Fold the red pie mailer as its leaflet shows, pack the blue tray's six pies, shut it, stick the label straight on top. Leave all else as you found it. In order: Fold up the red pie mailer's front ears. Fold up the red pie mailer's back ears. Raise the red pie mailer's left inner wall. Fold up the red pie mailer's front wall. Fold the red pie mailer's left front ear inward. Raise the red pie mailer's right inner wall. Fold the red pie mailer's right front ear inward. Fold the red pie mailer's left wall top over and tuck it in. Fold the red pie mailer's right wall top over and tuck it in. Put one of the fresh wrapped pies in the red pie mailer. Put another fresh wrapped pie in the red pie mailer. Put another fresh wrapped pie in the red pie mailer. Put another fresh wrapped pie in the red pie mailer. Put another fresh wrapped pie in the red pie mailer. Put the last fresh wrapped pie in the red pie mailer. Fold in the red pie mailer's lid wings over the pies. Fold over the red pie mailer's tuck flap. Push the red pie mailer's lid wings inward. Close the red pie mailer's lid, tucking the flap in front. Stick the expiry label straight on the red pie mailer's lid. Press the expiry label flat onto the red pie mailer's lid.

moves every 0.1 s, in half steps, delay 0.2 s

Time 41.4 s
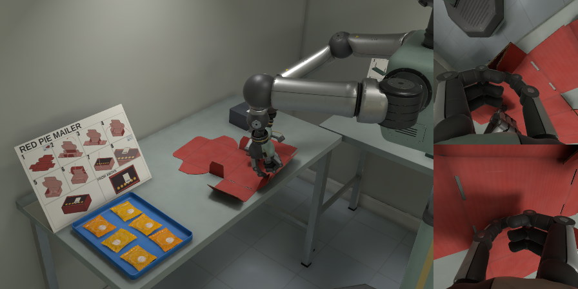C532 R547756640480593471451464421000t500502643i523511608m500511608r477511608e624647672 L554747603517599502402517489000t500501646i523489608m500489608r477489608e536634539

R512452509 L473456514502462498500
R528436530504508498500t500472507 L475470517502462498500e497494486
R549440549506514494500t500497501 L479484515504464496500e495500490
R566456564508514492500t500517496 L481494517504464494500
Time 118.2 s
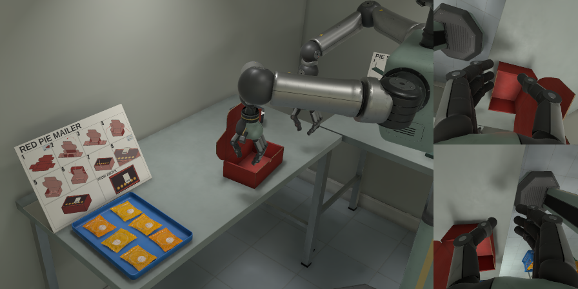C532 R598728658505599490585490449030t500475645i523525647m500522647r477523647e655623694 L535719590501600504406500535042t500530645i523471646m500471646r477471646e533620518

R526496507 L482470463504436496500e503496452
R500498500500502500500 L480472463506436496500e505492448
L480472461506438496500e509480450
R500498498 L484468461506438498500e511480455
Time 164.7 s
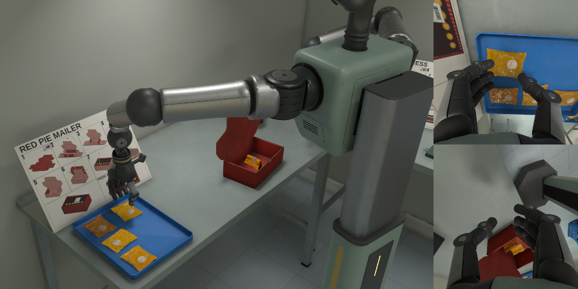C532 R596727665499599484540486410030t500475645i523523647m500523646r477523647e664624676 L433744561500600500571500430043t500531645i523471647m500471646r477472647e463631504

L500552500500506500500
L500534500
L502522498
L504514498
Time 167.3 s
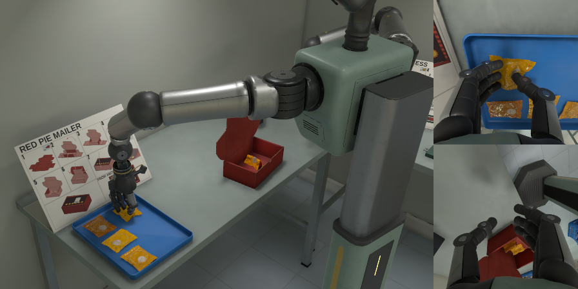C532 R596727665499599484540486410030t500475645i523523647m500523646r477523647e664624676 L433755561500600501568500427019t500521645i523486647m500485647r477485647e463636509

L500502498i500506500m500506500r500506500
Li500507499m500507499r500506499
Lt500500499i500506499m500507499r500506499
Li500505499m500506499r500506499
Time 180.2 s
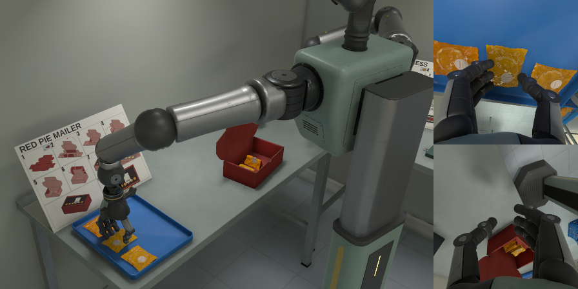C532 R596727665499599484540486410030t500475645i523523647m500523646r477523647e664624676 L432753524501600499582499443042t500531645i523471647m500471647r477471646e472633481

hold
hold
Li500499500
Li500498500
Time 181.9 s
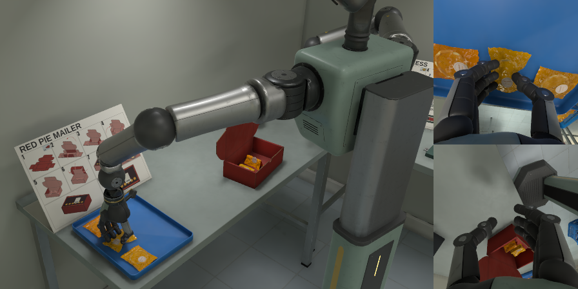C532 R596727665499599484540486410030t500475645i523523647m500523646r477523647e664624676 L432755525499600500582501443022t500519646i523481647m500480647r477479647e471634482

Lt500493499i500507499m500507499r500506500
Lt500494499
Lt500494500i500505500m500506500r500504500
Lt500495500i500505500m500505500r500506500
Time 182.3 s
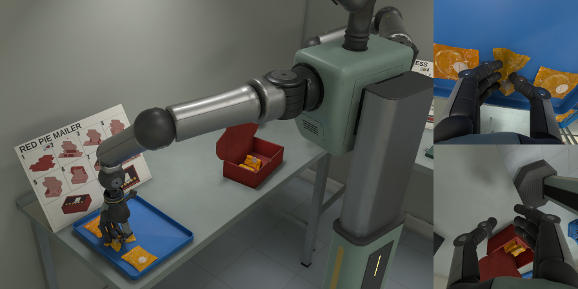C532 R596727665499599484540486410030t500475645i523523647m500523646r477523647e664624676 L432755525500600500582500443011t500513645i523487647m500485647r477484647e471634482

Lt500495500i500505500m500506500
Lt500494500i500506500m500501500r500505500
Lt500493499i500506499r500506499
L506502496t500498499i500507499m500500499r500506499
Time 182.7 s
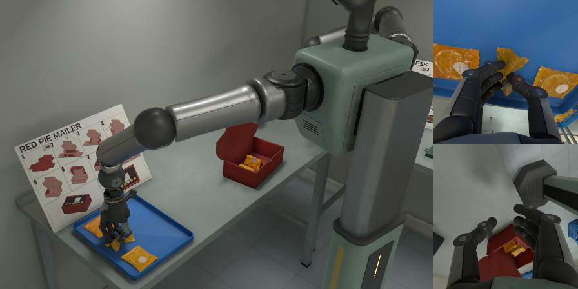C532 R596727665499599484540486410030t500475645i523523647m500523646r477523647e664624676 L432755525500600500582500443005t500510646i523491647m500488647r477488647e471634482

Li500507499r500506500
Li500506499r500506500
Lr500506500
Lr500507499
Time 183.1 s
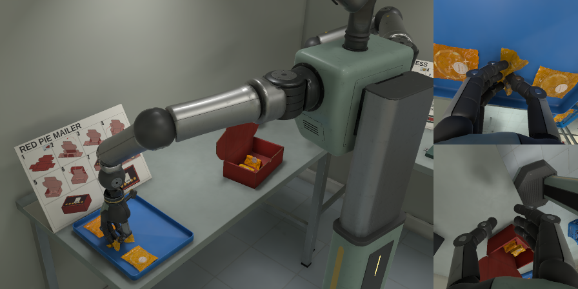C532 R596727665499599484540486410030t500475645i523523647m500523646r477523647e664624676 L432755524500600500582500443004t500509646i523495647m500487647r477492647e471634482

Lt500494497m500502499r500503498
L504500496t500490496i500505498m500504499r500504498
L504500496t500487494i500507497m500506498r500505497
L504502498
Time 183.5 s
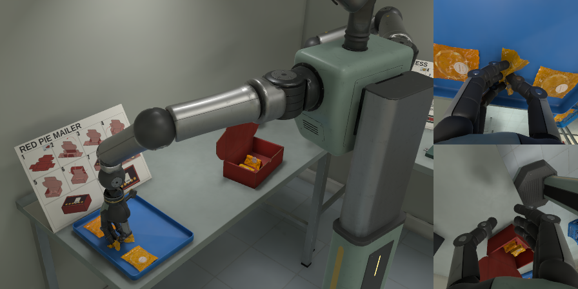C532 R596727665499599484540486410030t500475645i523523647m500523646r477523647e664624676 L432755525500600500582500443004t500509645i523497647m500488647r477496647e471634482

hold
hold
hold
hold
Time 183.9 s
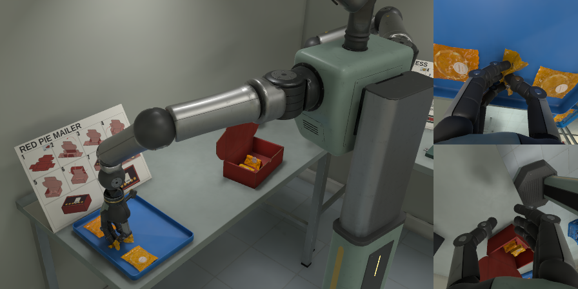C532 R596727665499599484540486410030t500475645i523523647m500523646r477523647e664624676 L432755525500600500582500443003t500507645i523499646m500487647r477496646e471634482

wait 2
L502486498
L504468498
L508442502
L518424509500504502500
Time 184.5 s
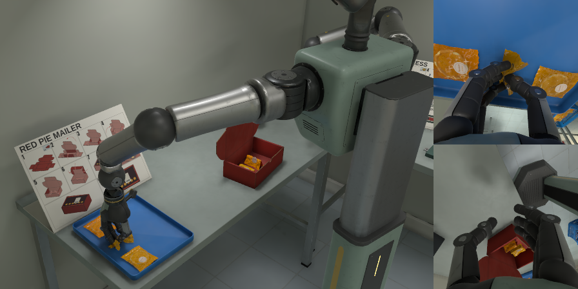C532 R596727665499599484540486410030t500475645i523523647m500523646r477523647e664624676 L433754524500600499582499443003t500507644i523500646m500486647r477497646e471634482

L546430535498512506500
L579452561493522510500
L598472576495530512500
L602486580500532508500
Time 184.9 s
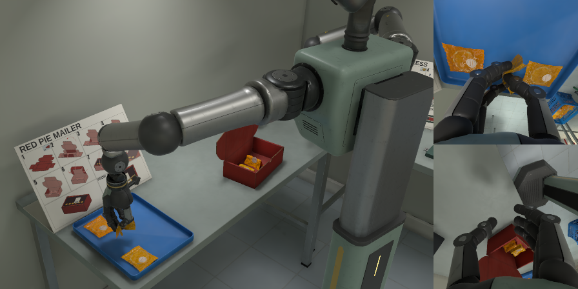C532 R596727664499599484540486410030t500475645i523523647m500523646r477523647e664624676 L437741527498600499580501440002t500505644i523502645m500485647r477498646e475632475

L606490578502534502500
L602490574502536498500
L604490574500536496500
L604488574500534496500
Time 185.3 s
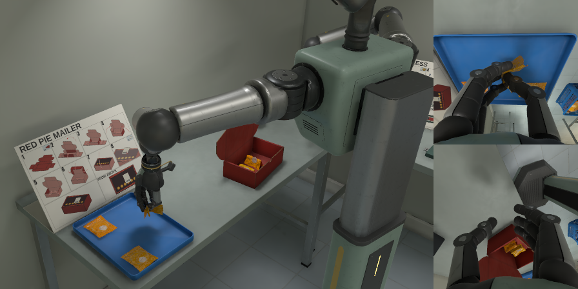C532 R596727665499599484540486410030t500475645i523523647m500523646r477523647e664624676 L455737542491600499566505425002t500504644i523502645m500485648r477498645e473632479

L604484572500536496500e467494594
L610482572498538496500e465490614
L606482570500538500500e473486629
L606482570500538500500
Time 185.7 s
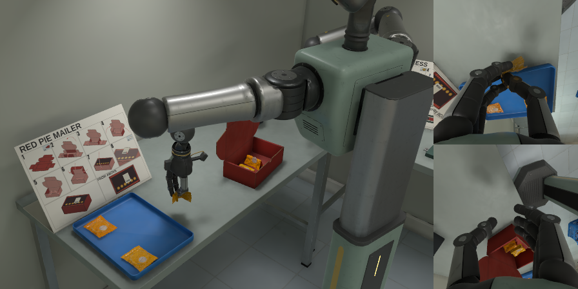C532 R596727665499599484540486410030t500475645i523523647m500523646r477523647e664624676 L478735558493600501544504410002t500504643i523502645m500485648r477499645e466632495

L604480572502538502500
L602484572504538502500
L602484576508538500500e518496639
L602484578510536499500e529498630
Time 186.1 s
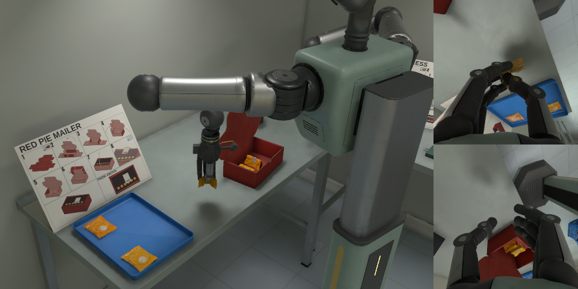C532 R596727665499599484540486410030t500475645i523523647m500523646r477523647e664624676 L503731576494600503513504401002t500504643i523503645m500485648r477499645e462630525

L600484578510532497500e537498618
L597484582512530495500e542502603
L587484587514528495500e543498587
L579486597514528497500e543502583
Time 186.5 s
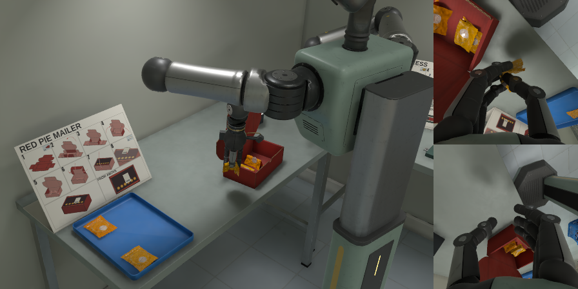C532 R597727665499599484540486410030t500475645i523523647m500523646r477523647e664624676 L525728593496599511486510401001t500503643i523503645m500485648r477499645e468629554

L566488606512528499500e548500577
L556496609508528500500
L550504613506528506500
L548514611504528508500
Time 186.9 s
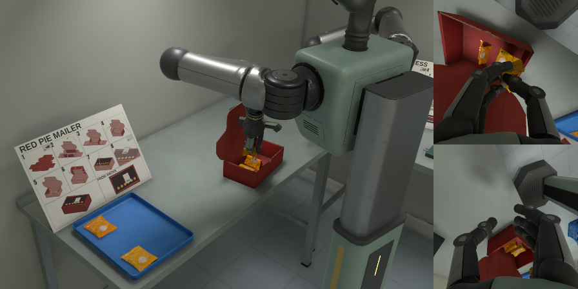C532 R597727665499599484540486410030t500475645i523523647m500523646r477523647e664624675 L543725615501598520466519408001t500503643i523503645m500485648r477499645e478629573

L537524588502524508500
L527528560500516506500
L511518525500508504500
hold
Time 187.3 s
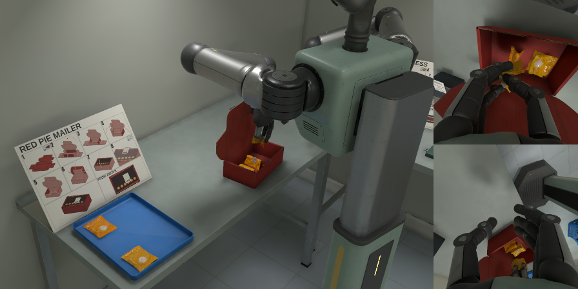C532 R597727665499599484540486410030t500475645i523523647m500523646r477523647e664624675 L552727636501598521449519416001t500503643i523503645m500484648r477499645e492631588

L496498496
hold
hold
hold
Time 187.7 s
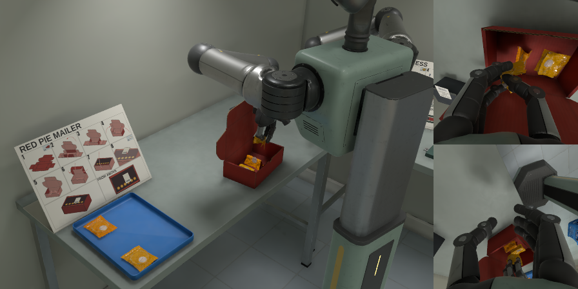C532 R597727665499599484540486410030t500475645i523523647m500523646r477523647e664624675 L555731641500598521444517419001t500503643i523503645m500484648r477499645e496633591

L500498498
hold
L498506498
L496542500e504518502
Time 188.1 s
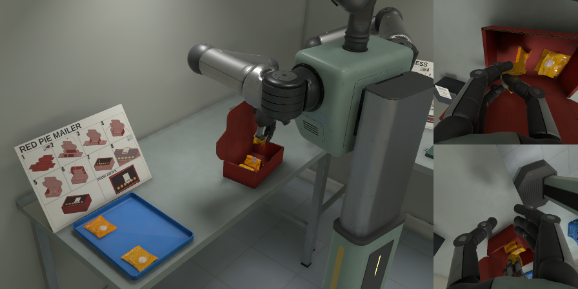C532 R597727665499599484540486410030t500475645i523523647m500523646r477523647e664624675 L555731641500598521444517419001t500503643i523503645m500484648r477500645e496633591

L494572500
L494572500
L494560500
L496540500502500500500
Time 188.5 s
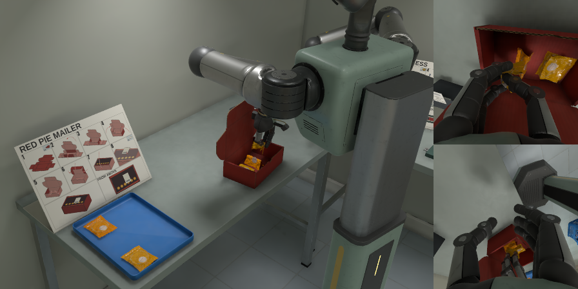C532 R597727665499599484540486410030t500475645i523523647m500523646r477523647e664624676 L554739642500598521444517419001t500503643i523503645m500485648r477500645e497637591

L496528498
hold
L500502498
L500498498
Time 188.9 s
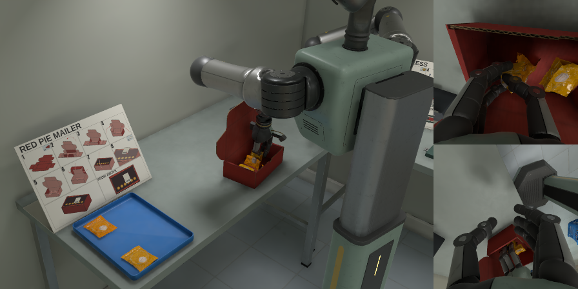C532 R597727665499599484540486410030t500475645i523523647m500523646r477523647e664624676 L553749642499598521444517419000t500503643i523503645m500485648r477500645e498644591

hold
hold
Li500500499
Lt500503500i500491502m500503498r500493501
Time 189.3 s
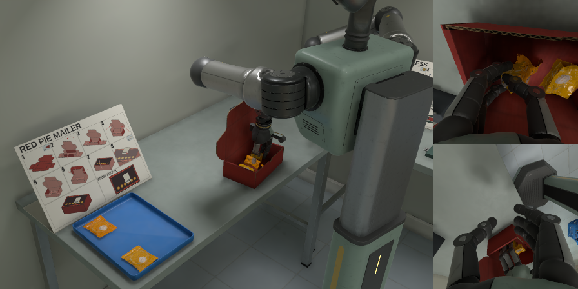C532 R597727665499599484540486410030t500475645i523523647m500523646r477523647e664624676 L553750642500598521444517419001t500503643i523503645m500484648r477500645e498644591

Lt500518502i500477503m500493499r500484501
Lt500526502i500472502m500487499r500473501
Lt500525502i500479501m500486500
Li500484500r500484501
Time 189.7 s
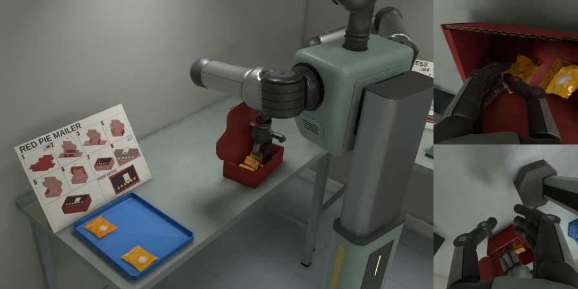C532 R597727665499599484540486410030t500475645i523523647m500523646r477523647e664624676 L553750642500598521444517419004t500506643i523496646m500485647r477494646e498644591

hold
Li500495500
Lr500499500
hold
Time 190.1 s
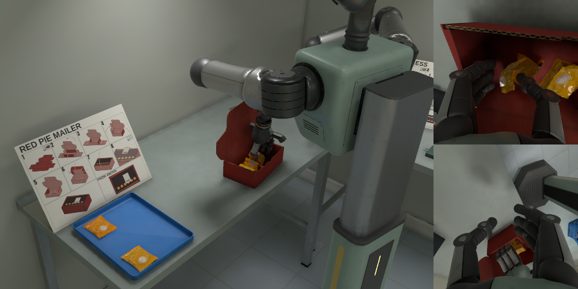C532 R597727665499599484540486410030t500475645i523523647m500523646r477523647e664624676 L553750642500598521444517419040t500529645i523473647m500471647r477472647e498644591

hold
hold
L500496498
L500488498
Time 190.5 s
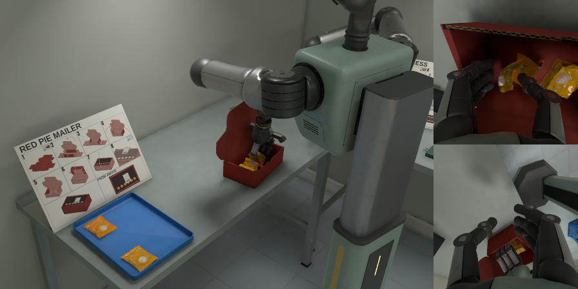C532 R597727665499599484540486410030t500475645i523523647m500523646r477523647e664624676 L553750642500598521444517419042t500531645i523471647m500471647r477471647e498644591

L502478496
L504464494
L504452494
L504444494e498460504
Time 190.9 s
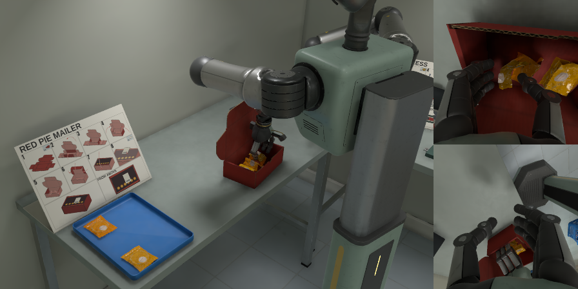C532 R597727665499599484540486410030t500475645i523523647m500523646r477523647e664624676 L553748642500598521444517419042t500531645i523471647m500471647r477471647e497643591

L504444496e498458504
L502464496e496480500
L500488496e500498500
hold
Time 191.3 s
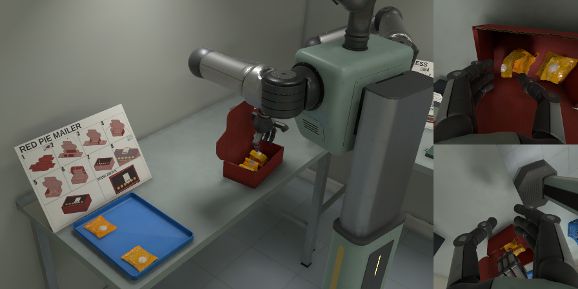C532 R597727665499599484540486410030t500475645i523523647m500523646r477523647e664624676 L554737642500598522444518419042t500531645i523471647m500471647r477471647e496635591

hold
hold
hold
L491484477502494500500
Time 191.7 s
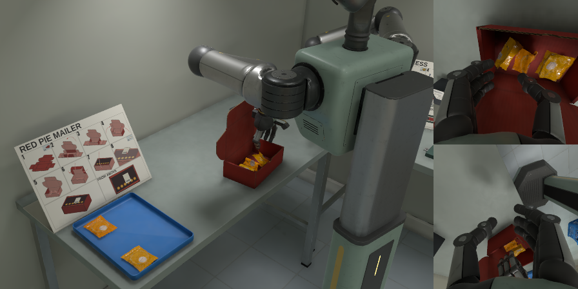C532 R597727665499599484540486410030t500475645i523523647m500523646r477523647e664624676 L554735642499598521444517419042t500531645i523471647m500471647r477471647e496635591

L479472455502486500500
L462480424502476500500
L450496399502468498500e445502447
L440504388500468496500e432500432
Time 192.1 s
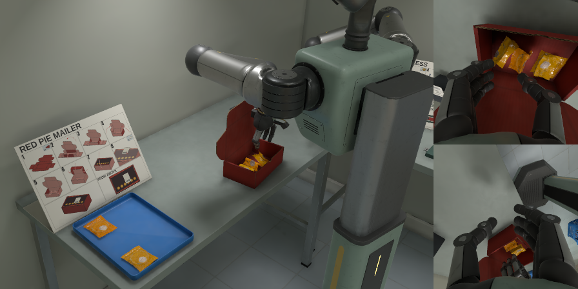C532 R597727665499599484540486410030t500475645i523523647m500523646r477523647e664624676 L552732637498598522448518416043t500531645i523471647m500471647r477471647e493633589

L436506390496472494500
L434506392491476489500
L432506394487478489500
L430506396487478489500e439498380
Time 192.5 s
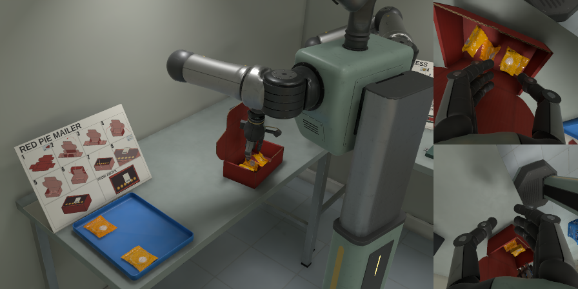C532 R597727665499599484540486410030t500475645i523523647m500523646r477523647e664624676 L539732615496598522469519407043t500531645i523471647m500471647r477471647e479633574

L428506400487476489500e449494373
L425508402486474493500e459494373
L425508404488472495500e471494372
L423510403488470497500
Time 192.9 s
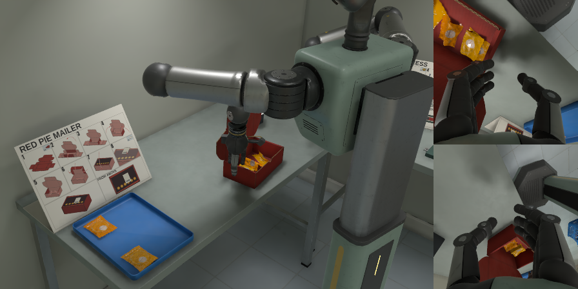C532 R597727665499599484540486410030t500475645i523523647m500523646r477523647e664624676 L524734593501599512487512402043t500531645i523471647m500471647r477471647e466633547

L421510405488468497500
L419508405490468497500
L421508407490468497500
L419508405490468499500
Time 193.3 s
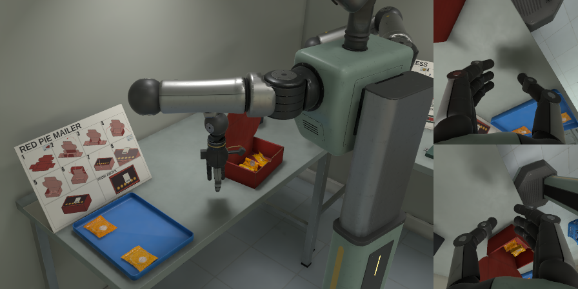C532 R596727665499599484540486410030t500475645i523523647m500523646r477523647e664624676 L507736572503600504510503401043t500531645i523471647m500471647r477471647e462633518

L421506405492468500500
L421506403494468498500
L423506405494468498500
L425504406494468502500
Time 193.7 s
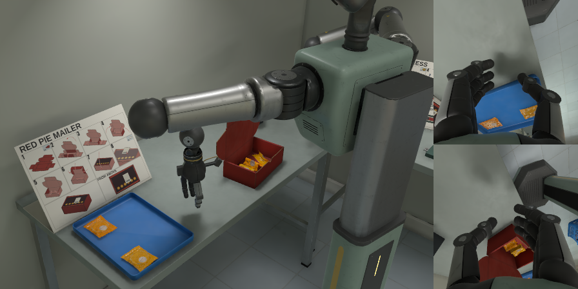C532 R596727665499599484540486410030t500475645i523523647m500523646r477523647e664624676 L491738554504600498530497405043t500531645i523471647m500471647r477471647e468633489

L425504406496468504500
L423504401496466504500e552504433
L423502401498466504500e550506439
L427502406504466506500e553510443
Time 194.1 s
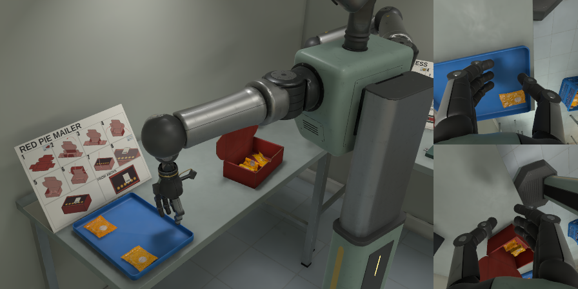C532 R596727665499599484540486410030t500475645i523523647m500523646r477523647e664624676 L472740531506600496555493417043t500531645i523471647m500471647r477471647e479632470

L431504408506468508500
L450516433506478508500
L470526460504488506500
L489518485500496504500
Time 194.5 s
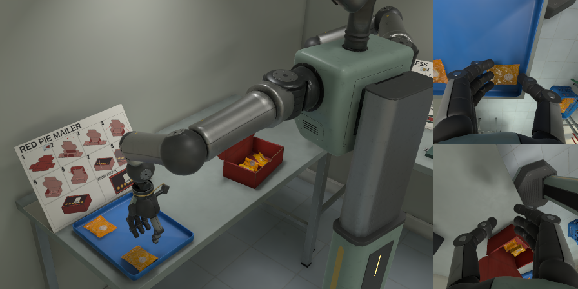C532 R596727665499599484540486410030t500475645i523523647m500523646r477523647e664624676 L456741510503600499574497433043t500531645i523471647m500471647r477471647e490634457

hold
L502498502500500502500
hold
L504502498
